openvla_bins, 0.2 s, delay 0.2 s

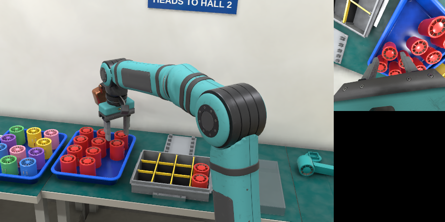R -168 78 1415, -4 89 45, -80 24 -55, 60. Camera 806, 4 -89 -45

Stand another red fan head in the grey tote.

126 142 135 128 128 128 139
